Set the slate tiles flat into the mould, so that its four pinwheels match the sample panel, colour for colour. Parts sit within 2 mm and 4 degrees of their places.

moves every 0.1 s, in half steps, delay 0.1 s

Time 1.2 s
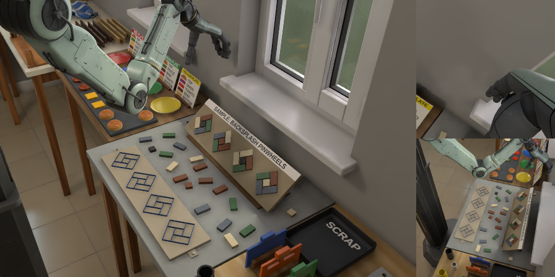C537 R497662591500600500584500554115t519487648i527625649m505626650r484626645e441654509

hold
Rm500498500
Ri497500500m500477498r500488501
Ri495500500m501448482r500451492
Ri493500499m502437455r502431465
Rm502456451r503443438
Rm502482467r504475447
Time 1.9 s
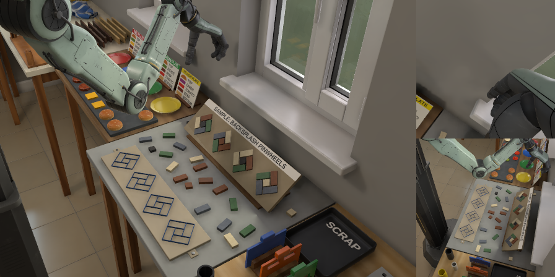C537 R497662591500600500584500554085t519487647i521622649m506561616r484561621e441654509

Rm501496487
Rm500499493r500500492
Rm500500494
B496500500
B484500500
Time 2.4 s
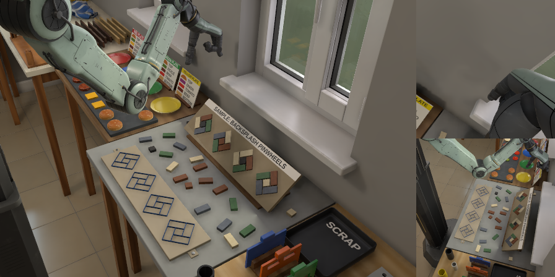C537 R497662591500600500584500554080t520487647i520621650m508552590r487548580e441654508

B470500500
B460500499
B454500499
B454500499
B461500500
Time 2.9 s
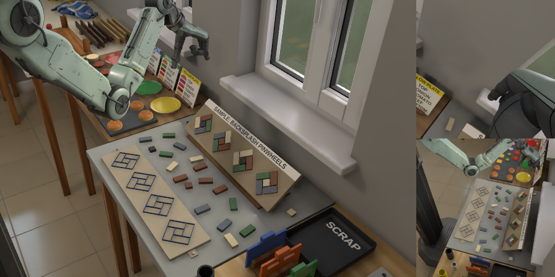C537 R481661580500600500584500554080t520487647i520621650m508552590r487548580e423654497

B472500500
B486500500
hold
hold
hold
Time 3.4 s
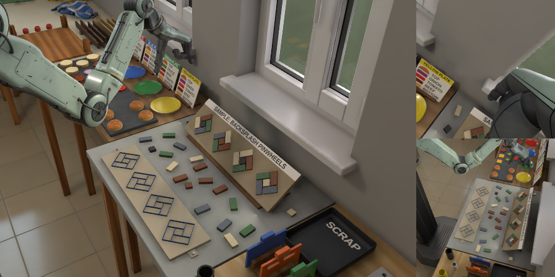C537 R473661574500600500584500554080t520487647i520621650m508552590r487548580e417654493

hold
hold
R488512484t500502500i500498500
R481530469501500502500t500506501i500495500
R472548453504500502500t500508501i500493500
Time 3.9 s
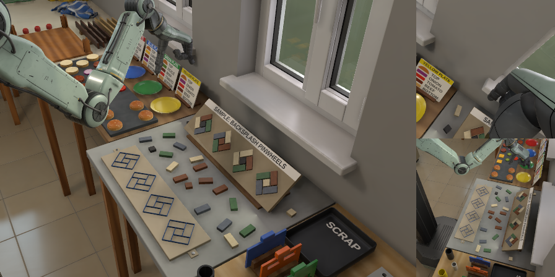C537 R471664572500600500584500554077t520489648i520617651m508552590r487548580e415657489

R463556439t500510501i500495499
R459558435504500502500t500510500
R458558436t500510500i500495499
R459560438503500503500t500510500i500493500
R460560439t500510500i500491500
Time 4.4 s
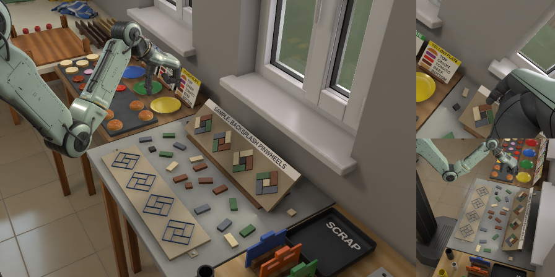C537 R461679556499600504584499554056t520504649i520607650m508552590r487548580e403669467

R466554442501500502500t500511500i500490500
R468546448503500503500t500510500i500490500
R474536461t500510500i500490500
R483526475t500509500i500490500
R494514490500500500500t500508500i500494500
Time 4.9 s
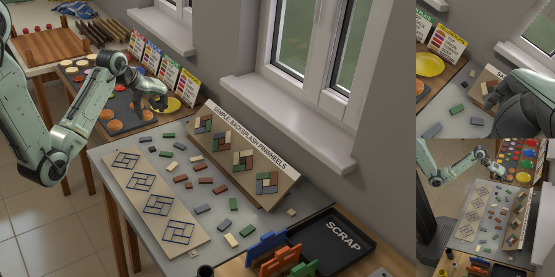C537 R452692542497600506584499554032t520521649i520591650m508552589r487548580e394674450

R499504498t500503500i500496500
Rt500503500
Rt500502499i500495499
Rt500502500i500499500
hold
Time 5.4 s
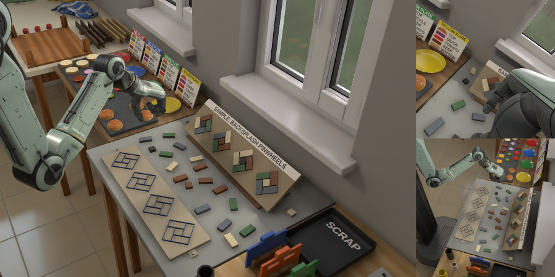C537 R452693542497600506584499554022t520527648i520584650m508552589r487548580e394674450

hold
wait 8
R500502500
R500514500e499516498
R500530500e500532500
R500544500e499542498
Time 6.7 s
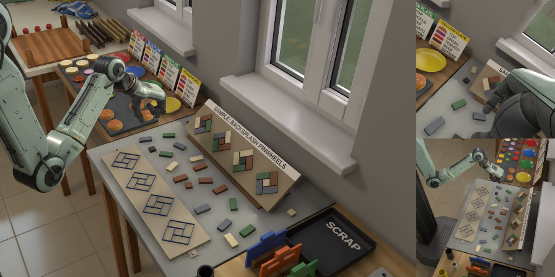C537 R452696542497600506584499554022t520528649i520585651m508552589r487548580e394677450

R500552500e498542494
R500546500e499540496
R500538500e500538500
R500538500e500540500
R500540500e499542498
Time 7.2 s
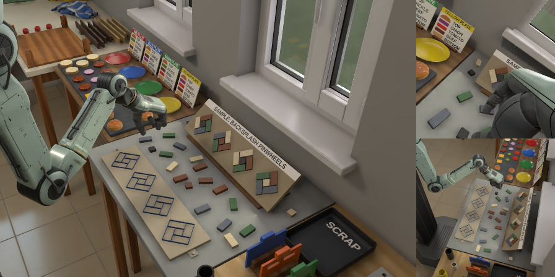C537 R452709542497600506584499554022t520528649i520585651m508552589r487548580e393689449

R500538500e500540500
R500538500e500540500
R500534500e501540502
R500526500e502538506
hold
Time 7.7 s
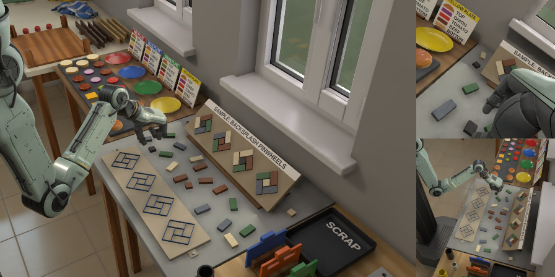C537 R452719542497600506584499554022t520528649i520585651m508552589r487548580e393700449

hold
hold
hold
hold
R501520504500506500500t500501500i500499500
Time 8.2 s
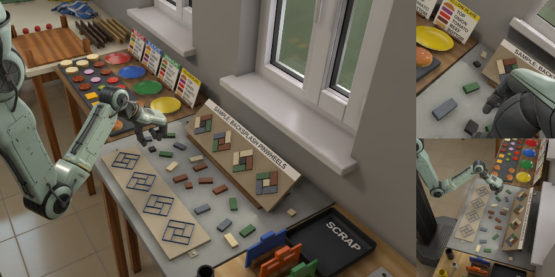C537 R452719542497600506584499554022t520528649i520585651m508552589r487548580e394700450

R501538507500512500500
R501538504
R500532503
R500526503
R498520501
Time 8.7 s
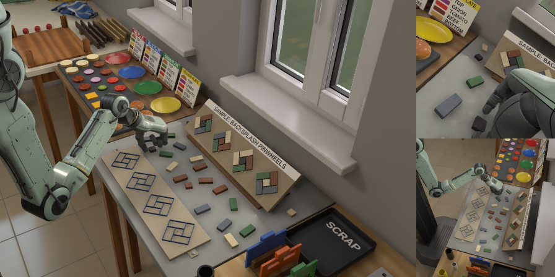C537 R452728543498600507587499550021t520528649i520584650m508552589r487548580e393700448

R499514498
Ri499499499
R500514500
hold
R500512500t500501500i500499500
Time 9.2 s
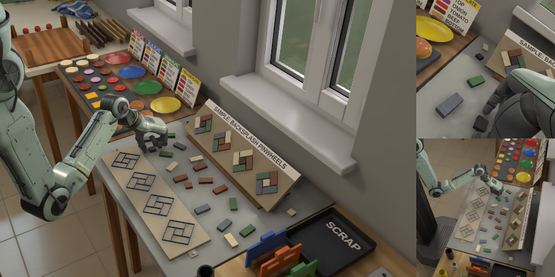C537 R452728543497600507587499550020t519529649i520583650m508552589r487548580e393700448

R499506498i500501500
R497500500t500504500i500498500m500500498r500501498
Ri500497500m500500496r500500497
R500502500r500500496
Rt500503499i500497499m500500496r500500497
Rt500504499r500501497
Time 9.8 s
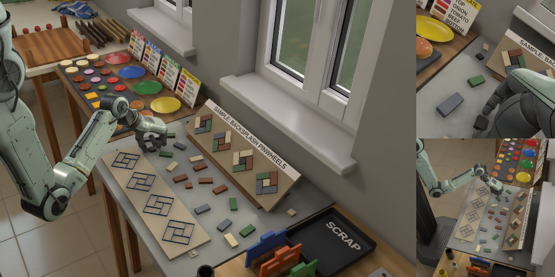C537 R451728543497600506587499550016t520531649i520581650m508552586r487548576e392700448

Ri500498500m500500498
R500502500
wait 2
Ri500499500
hold
Rt500501500
hold
Rt500501500i500498500
Rt500501500
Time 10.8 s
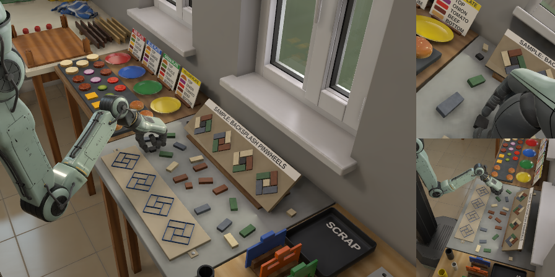C537 R451728543498600507587499550011t520535648i520578650m508552583r487549574e392700448

Rt500503500i500496499m500500499r500500499
Rt500503500m500501498r500501498
Rm500501497r500501498
Rt500503500i500497500r500501498
hold
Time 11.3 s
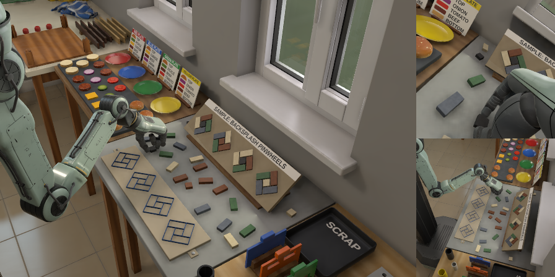C537 R451728543497600506587499550008t520537648i521576649m508553580r487550571e392700448

Rt500503499
Rt500504499i501496499
hold
hold
hold
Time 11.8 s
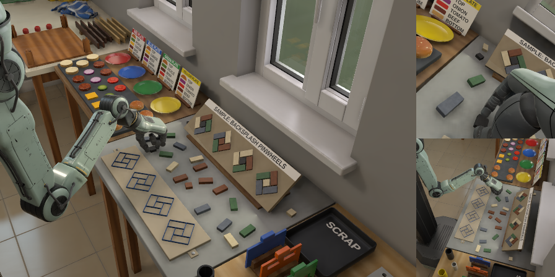C537 R451728543497600507587499550008t520538648i521576650m508553580r487551571e392700448

hold
Rt500503500i500497500m500500501
Rr500499501
hold
Rt500502499m500500501
R500500500i500498499r500500501
R500484500m500500501
R499468498500498500500t500503499i500497499
R489462491498486501500
R477466480496472501500
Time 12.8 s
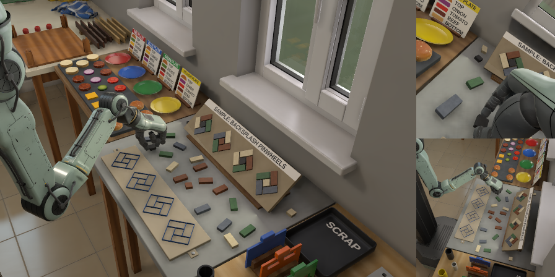C537 R451723542497600506586499551008t520537648i521576650m508553581r487550572e393700448

R462472469490458501500
R453478461487446501500
R450490458489442499500
R450498458489442499500
R453502461487446498500
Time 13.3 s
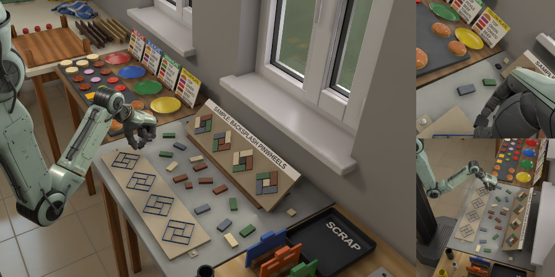C537 R439718532498600496554505584008t520537648i521576650m508553581r487550573e389701442

R458502467490454498500
R469512474493464498500
R480520483494476500500
R489516491496488501500
hold
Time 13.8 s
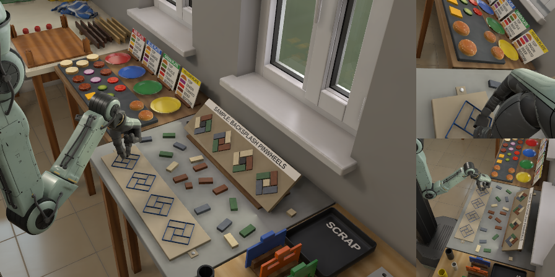C537 R431720525503599488523511597008t520537648i521576650m508553581r487550573e387701437

hold
hold
R500506500501500502500
R500514500501500504500
R500516500
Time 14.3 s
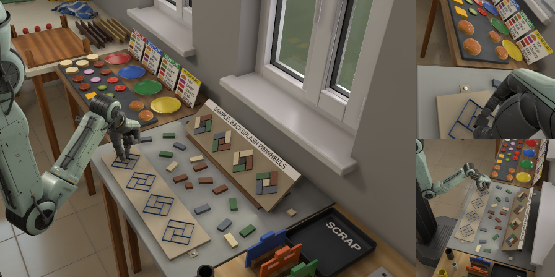C537 R430722525502599488522511597008t520537648i521576650m508553581r487550573e386701437

R501512502
R500506503
R497502503503500500500t500502500i500498500m500500501
R500504497512500508500t500501500i500499500
R505506493522500513500t501500500i500501500m500500499
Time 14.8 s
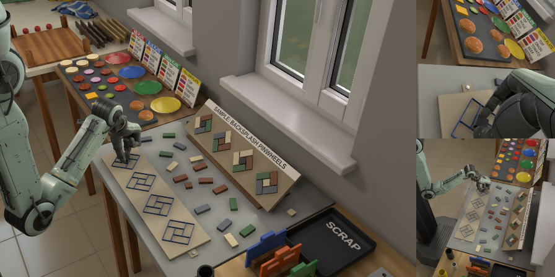C537 R430724525500600490521509597008t519537648i521576650m508553582r487550573e385701435

R503506495516500510500t501500500m500500499
Rt500499500i500501500
Ri500501500
Rt500498500i500502500
hold
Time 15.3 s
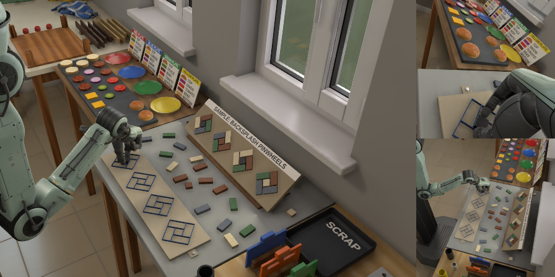C537 R431725525494600499521502598010t520536648i521577650m508553581r487550573e383701432

hold
Rt500498500i499501500m500500503r500499503
Ri499501500m500501504r500499505
Rt500498500m500501504r500499505
Ri500501500m500500503r500500504
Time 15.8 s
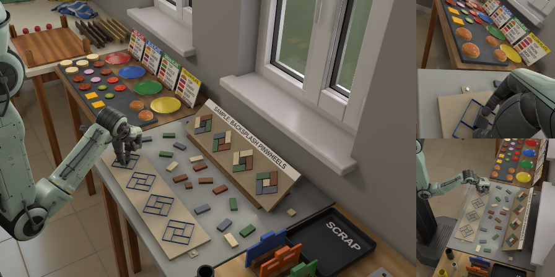C537 R431725525494600499521502598014t520533648i520580650m508553584r487549576e383701432

Rm499500503r500500502
hold
R502496499m500500502
R502482499r500500501
R504468499501502502500t500497500i500502500m500499502
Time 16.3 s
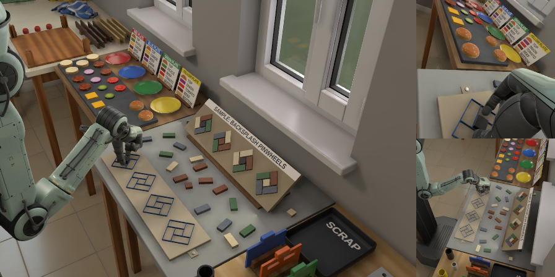C537 R431723525494600499521502598015t520532648i520581650m508553588r487549579e383701433

R523468499501506502500t500494500i499505500
R546476495500510500500t500491500i499508500
R573486490500516500500t500490500i499510500
R592496487501522502500
R597502487503524500500
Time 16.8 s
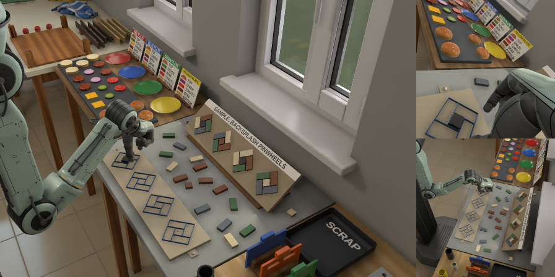C537 R446718523493600502533501594032t519521648i519592650m508552590r487549580e389701440

R597506487502522499500
R592514487500520497500
R580520489500518497500
R559524491502514499500
R539524493502510499500
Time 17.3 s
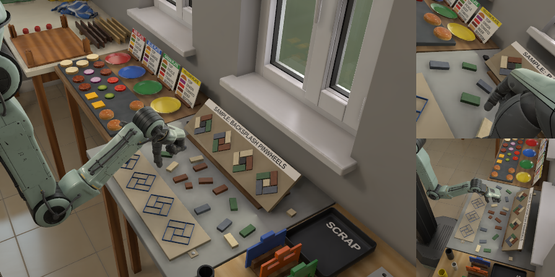C537 R469722519493600504549500587034t519520648i519593650m508552590r487549580e397700444

R519514497500506497500
R506504500
hold
hold
R500512500
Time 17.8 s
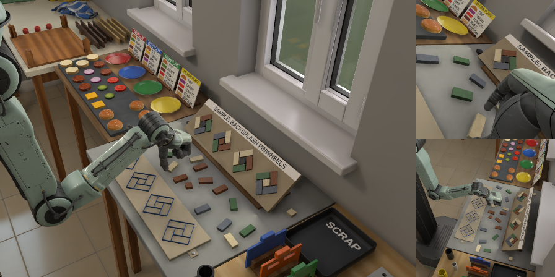C537 R471724519495600505552499586034t519520648i519593650m508552590r487549580e397700444

R499522498t500503500i500498500
R497520500t500502500i500499500
R498512501t500505500i500495500m500500498r500500498
R500506500t500501500i500498500m500501500r500499500
Ri500498500m500500501
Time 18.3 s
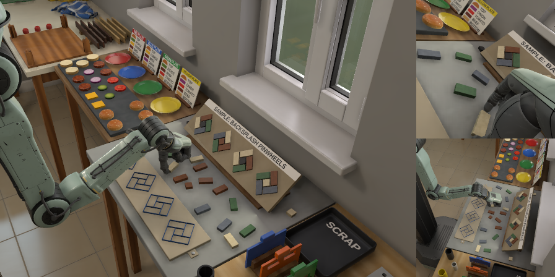C537 R471728519495600505552499586029t520523648i520590650m508553589r487548579e395700444

R500502500t500504500i500495499m500500499r500500499
R500502500t500505500m500500496r500500496
Rm500500496
Ri500496500m500500496r500500496
Rt500505500m500500496
Rt500506499m500500496r500501497
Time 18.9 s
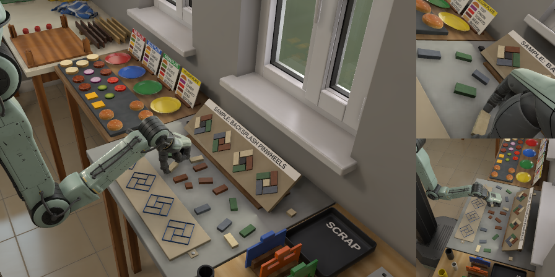C537 R471728519495600504552499586027t520524649i519587650m508553584r487548575e395700444

Ri501495499
R500500500t500506499r500501498
R500484500r500501499
R496468501
R474462507497496500500
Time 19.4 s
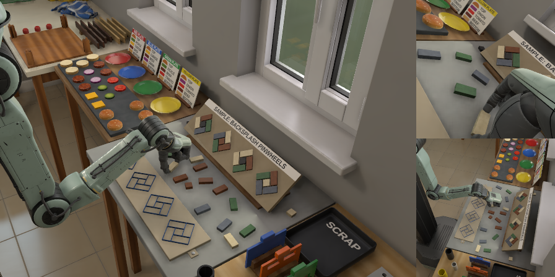C537 R471725519495600505552499586026t519524649i520586650m508553581r487550572e396700444

R445466513496488498500
R416472520495482497500
R396480524492478497500
R388488526490476495500
R388498526492476497500
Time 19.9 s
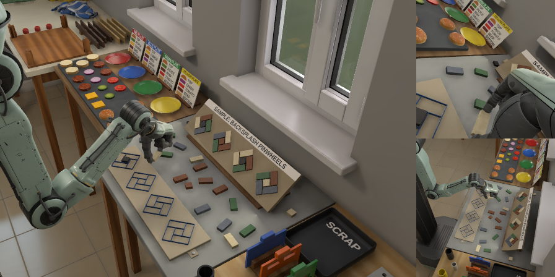C537 R451718524498600498539502592026t519524649i520586650m508553581r487550572e390701441

R396502524493476498500
R408506519493480498500
R431514515496486498500
R454520511497490500500
R477514507498494501500
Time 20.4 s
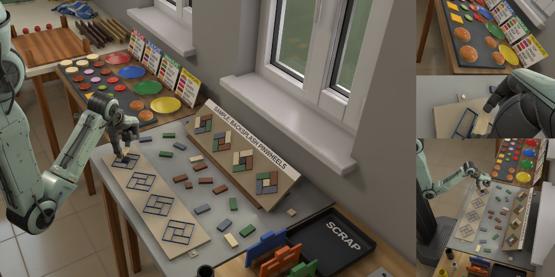C537 R427720529503600492522507597026t519524649i520586650m508553581r487550572e386701436

hold
hold
hold
R500506500
R500514500
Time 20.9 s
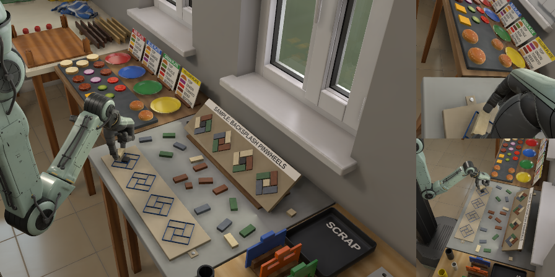C537 R425721529502600491520508598026t519524649i520586650m508553581r487550572e386701436

R500514500502502499500
R499510498
R498504501
R498502504501500502500t500505500i500496500
R501506502509500508500t500502500i500499500
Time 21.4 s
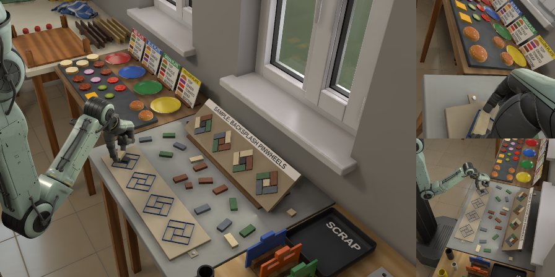C537 R425724529503600492521507597026t519524649i520586650m508553581r487550572e385701434

R506508495517500514500t500499500i500501500
R503504495512500511500
Ri500501500
Rt500499500i500501500
Rt500497500i500503500
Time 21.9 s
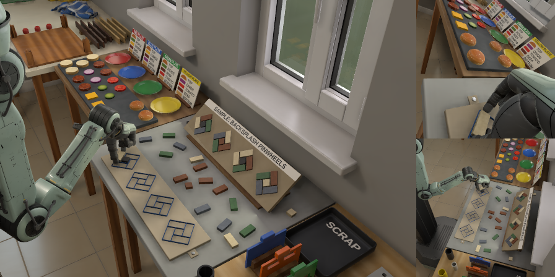C537 R425725529495600500521501598028t519523649i520588650m508552581r487550572e383700432

Rt500497500i500503500
Ri500503500m500500501r500500501
Rm500500505r500499504
Rm500500506r500499506
Ri500501500m500500506r500499505
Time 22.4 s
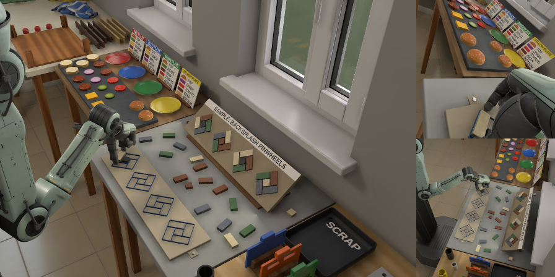C537 R425725529496600500521501598033t519520649i519592650m508552584r487549574e383700432

Rr500500504
Rm500500502r500500502
Rm500500501
R500498500m500500501
R500482500
R501468502500502500500
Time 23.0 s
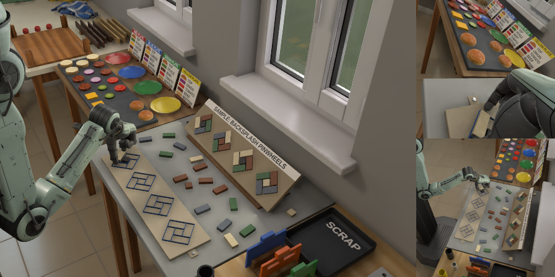C537 R425724529495600500521501598033t519520649i519592650m508552589r487549579e384701432

R509466513501514502500
R517474525501528502500
R526486539500544500500
R532496549500556500500
R535500552503560500500
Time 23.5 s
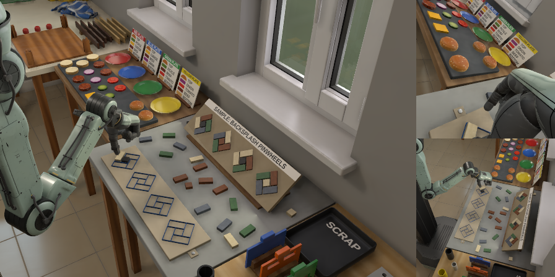C537 R429718536495600502546501589033t519520649i520593650m508552589r487549579e388701440

R535500552502560499500
R536502554502560499500
R533506553502558499500
R531514548502554499500
R527520543502548499500
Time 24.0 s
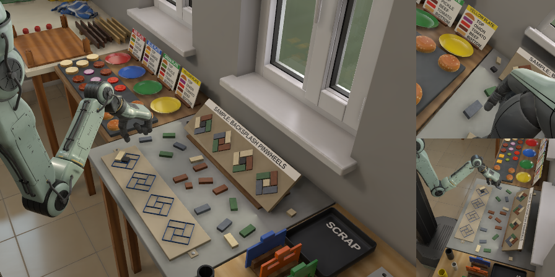C537 R439719551497600506587500550033t519520649i520593650m508552589r487549579e393699456

R520524533502538499500
R514522522502526499500
R506514510
hold
hold
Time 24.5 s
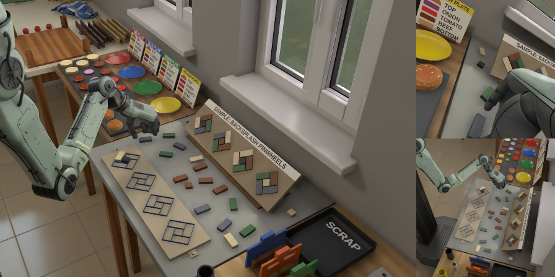C537 R443724557499600507596499526033t519520649i520593650m508552589r487549579e394698463

R500500497500500500500
R502502499
R500510500
R500520500500502500500t500502500i500498500
R500520500t500501500i500499500
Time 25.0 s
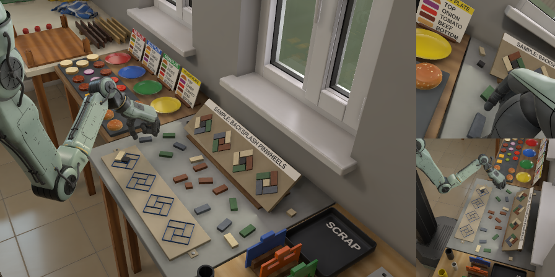C537 R443725557499600507597499526033t519520649i520593650m508552589r487549579e394698463

R500514500t500505500i500496500m500500499r500500499
R500506500t500501500i500499500m500500501r500500501
Rt500501500i500499500m500500501r500500501
R501502502t500505499i500496499m500500498r500500499
Rt501506499m500499496r500500496
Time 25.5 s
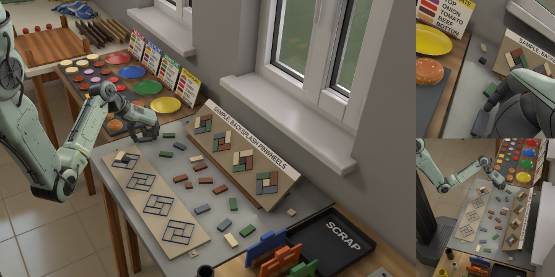C537 R443728557499600507597499525029t519522649i520589650m508552589r487549579e394698462

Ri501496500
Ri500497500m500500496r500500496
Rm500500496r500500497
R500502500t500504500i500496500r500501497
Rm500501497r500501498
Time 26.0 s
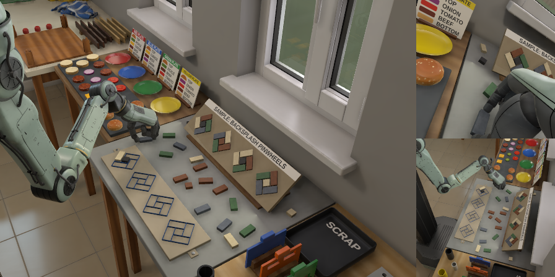C537 R443728557499600507597499526026t519524648i520587650m508551583r487549573e394698462

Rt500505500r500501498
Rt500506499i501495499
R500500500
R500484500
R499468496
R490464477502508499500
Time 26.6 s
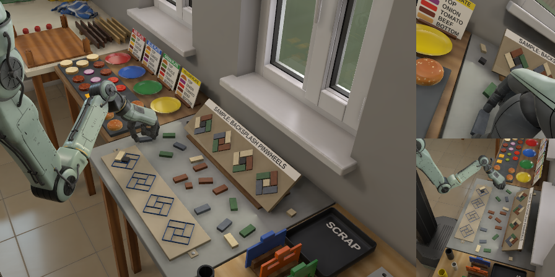C537 R443725557499600507597499526026t519525648i520587650m508553581r487550571e394698463

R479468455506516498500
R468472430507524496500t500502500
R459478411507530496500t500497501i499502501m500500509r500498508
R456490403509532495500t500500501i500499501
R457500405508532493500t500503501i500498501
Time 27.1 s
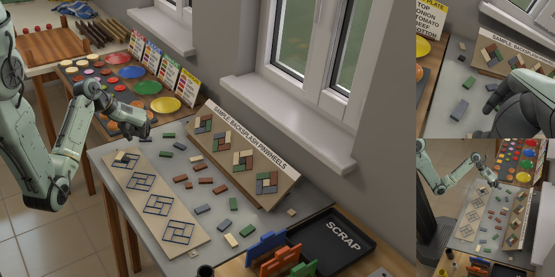C537 R436717540504599514600495505020t519529648i520584650m508552586r487548576e389700447

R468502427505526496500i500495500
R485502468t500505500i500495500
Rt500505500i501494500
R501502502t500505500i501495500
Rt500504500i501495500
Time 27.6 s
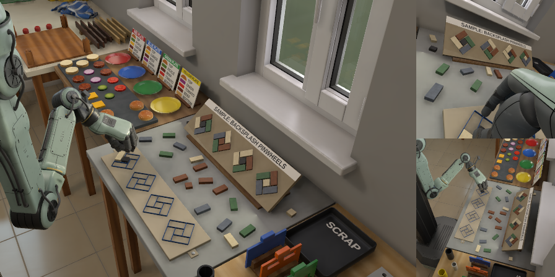C537 R431718528509598516599492491010t520536649i521577650m508553589r487548579e388701440

Rt500505500i500495500
Rt500497500i499503500
Rt500493500i499508500
Rt500489500i499511500
Rt500489500i499511500
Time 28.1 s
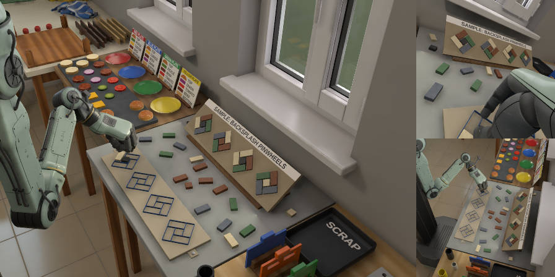C537 R431718528509598516599493491012t520534649i521578650m508553590r487548579e388701440

Rt500489500i499511500
Rt500489500i499511500
hold
hold
hold
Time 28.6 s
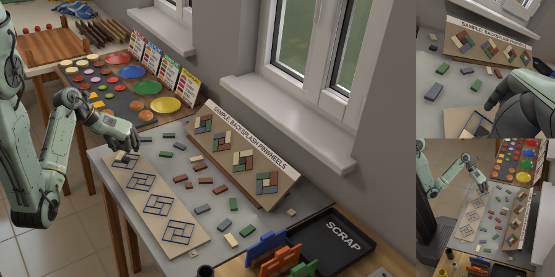C537 R431718528509598516599493491036t520518649i519594650m508553590r487548579e388701440

hold
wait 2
R510500523498496501500t500502500i500498500
R522500550495492504500
R533502575494488505500t500501500
R541506589491484505500
